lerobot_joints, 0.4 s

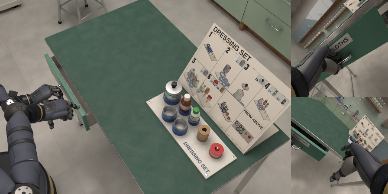R joints 65 68 -90 141 19 -74 84, 438 -217 903, 18 0 -98, 98 0 18, 72, tips 15 -12 123, 15 106 124, 7 43 74, -10 41 66, -21 39 60. L joints 29 22 -89 89 -49 -69 105, 496 18 703, 62 -5 -79, -78 7 -62, 0, tips 16 -40 123, 21 -53 124, 4 -55 124, -12 -56 121, -28 -53 109. Torso joints 683. Base. Camera 305 -891 1895, 35 46 -82, 79 -61 0
{"right_j1.pos": 65.5, "right_j2.pos": 67.7, "right_j3.pos": -90.4, "right_j4.pos": 140.6, "right_j5.pos": 18.7, "right_j6.pos": -73.5, "right_j7.pos": 84.5, "right_grip.pos": 75, "right_thumb_x.pos": 14.6, "right_thumb_y.pos": -12.3, "right_thumb_z.pos": 122.9, "right_index_x.pos": 14.9, "right_index_y.pos": 106.0, "right_index_z.pos": 123.6, "right_middle_x.pos": 6.5, "right_middle_y.pos": 43.5, "right_middle_z.pos": 74.0, "right_ring_x.pos": -9.5, "right_ring_y.pos": 40.5, "right_ring_z.pos": 65.6, "right_little_x.pos": -21.4, "right_little_y.pos": 39.3, "right_little_z.pos": 59.7, "left_j1.pos": 29.1, "left_j2.pos": 21.7, "left_j3.pos": -88.8, "left_j4.pos": 89.2, "left_j5.pos": -49.4, "left_j6.pos": -69.3, "left_j7.pos": 104.5, "left_grip.pos": 0, "left_thumb_x.pos": 16.3, "left_thumb_y.pos": -39.6, "left_thumb_z.pos": 123.4, "left_index_x.pos": 21.2, "left_index_y.pos": -53.1, "left_index_z.pos": 124.5, "left_middle_x.pos": 4.5, "left_middle_y.pos": -55.1, "left_middle_z.pos": 124.1, "left_ring_x.pos": -11.9, "left_ring_y.pos": -56.3, "left_ring_z.pos": 121.1, "left_little_x.pos": -27.6, "left_little_y.pos": -53.2, "left_little_z.pos": 108.8, "t1.pos": 683.2, "forward.pos": 0.0, "left.pos": 0.0, "turn_left.pos": 0.0}

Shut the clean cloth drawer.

{"right_j1.pos": 65.4, "right_j2.pos": 67.8, "right_j3.pos": -90.4, "right_j4.pos": 140.7, "right_j5.pos": 18.6, "right_j6.pos": -73.6, "right_j7.pos": 84.5, "right_grip.pos": 74, "right_thumb_x.pos": 14.7, "right_thumb_y.pos": -12.3, "right_thumb_z.pos": 122.9, "right_index_x.pos": 15.0, "right_index_y.pos": 105.0, "right_index_z.pos": 123.5, "right_middle_x.pos": 6.5, "right_middle_y.pos": 43.6, "right_middle_z.pos": 74.0, "right_ring_x.pos": -9.6, "right_ring_y.pos": 40.6, "right_ring_z.pos": 65.8, "right_little_x.pos": -20.8, "right_little_y.pos": 39.5, "right_little_z.pos": 59.1, "left_j1.pos": 30.1, "left_j2.pos": 20.9, "left_j3.pos": -87.6, "left_j4.pos": 87.4, "left_j5.pos": -48.5, "left_j6.pos": -67.6, "left_j7.pos": 104.4, "left_grip.pos": 0, "left_thumb_x.pos": 18.3, "left_thumb_y.pos": -67.3, "left_thumb_z.pos": 109.5, "left_index_x.pos": 19.7, "left_index_y.pos": -40.2, "left_index_z.pos": 118.6, "left_middle_x.pos": 3.9, "left_middle_y.pos": -53.1, "left_middle_z.pos": 123.5, "left_ring_x.pos": -11.6, "left_ring_y.pos": -53.6, "left_ring_z.pos": 120.1, "left_little_x.pos": -27.1, "left_little_y.pos": -52.1, "left_little_z.pos": 108.6, "t1.pos": 683.5, "forward.pos": 0.0, "left.pos": 0.0, "turn_left.pos": 0.0}
